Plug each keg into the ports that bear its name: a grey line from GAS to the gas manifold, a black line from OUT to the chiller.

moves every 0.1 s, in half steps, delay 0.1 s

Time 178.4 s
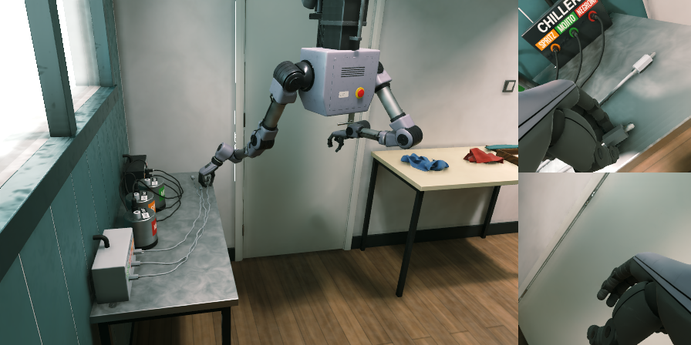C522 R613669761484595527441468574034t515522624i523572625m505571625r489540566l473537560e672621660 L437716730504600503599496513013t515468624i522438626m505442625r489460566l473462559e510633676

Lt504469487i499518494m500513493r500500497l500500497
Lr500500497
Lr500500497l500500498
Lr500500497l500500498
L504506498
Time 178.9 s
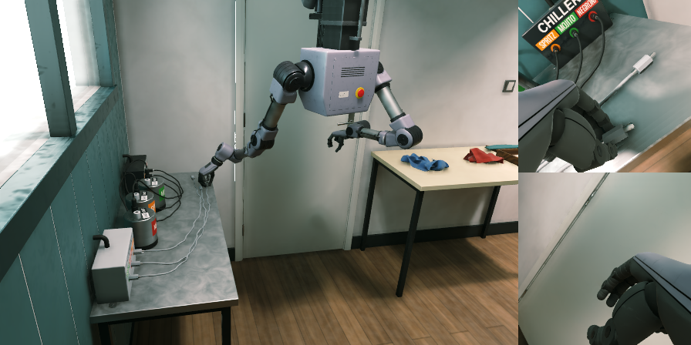C522 R613669761484595527441468574034t515522624i523572625m505571625r489540566l473537560e672621660 L437716730504600503599496513011t514465624i522438626m505442625r489460561l473462555e510633676

Lr500499497l500499498
hold
hold
L500484493496500500500r500499498l500499498
L496462481493502503500
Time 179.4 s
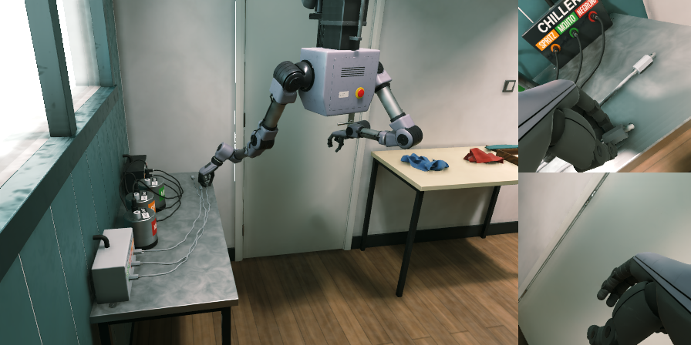C522 R613669761484595527441468574034t515522624i523572625m505571625r489540566l473537560e672621660 L438715730504600502599496513011t514465624i522438626m505442625r488459557l473461553e510633676

L491452454490502505500
L488456424482502506500
L490470407477504507500
L491480398476506509500
L493490394475506510500
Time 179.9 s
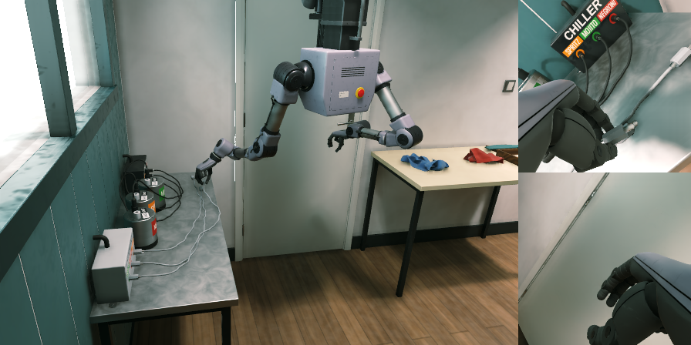C522 R613669761484595527441468574034t515522624i523572625m505571625r489540566l473537560e673621660 L435705710498599487599503510011t514465624i522438626m505442625r488458556l472461551e513639660

L493494394473504509500
L494494397473506509500
L494494400473506509500
L496494396470508510500
L497492395470508510500
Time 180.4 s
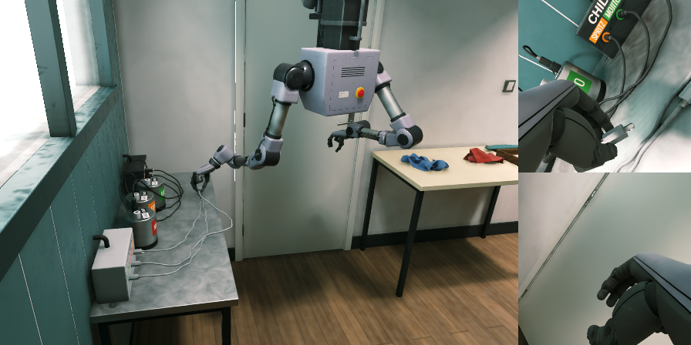C522 R613669761484595527441468574034t515522624i523572625m505571625r489540566l473537560e673620660 L433703682488592464599514502011t514465624i522438626m505442625r488458556l472461551e515641641

L498488397470508510500
L498482397470510510500
L498476397468512510500
L501474400468512510500
L502468402466512509500
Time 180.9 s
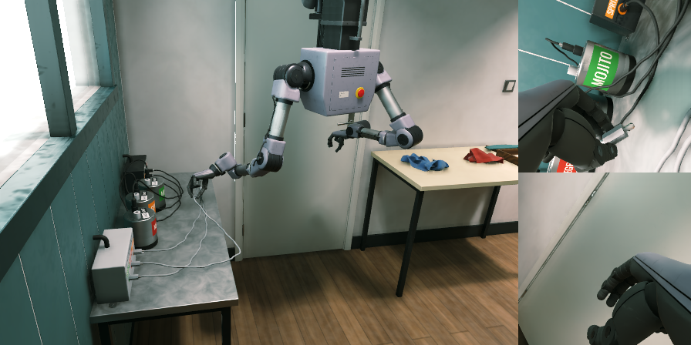C522 R613669761484595527441468574034t515522624i523572625m505571625r489540566l473537560e673620660 L432697655476578442597521488011t514465624i522438626m505442625r488458556l472461551e517638621

L503464405466514509500
L505460413466516509500
L507456417466516509500
L507454424466516509500
L507452432466516509500
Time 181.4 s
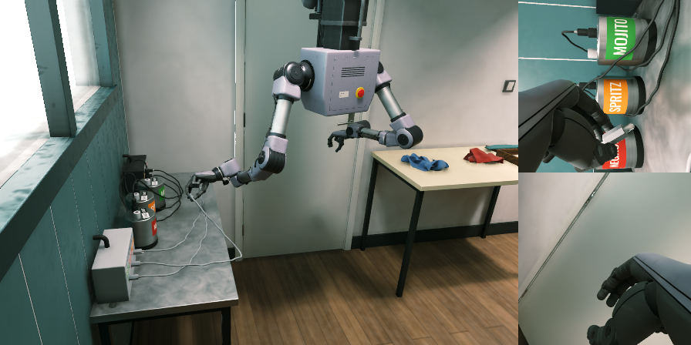C522 R613669761484595527441468574034t515522624i523572625m505571625r489540566l473537560e673620660 L433686632461555426592523468011t514465624i522438626m505442625r488458556l472461551e518629601

L509450440469518509500
L512448444469518509500
L513448449467518508500
L514448455468520506500
L515448460468522506500
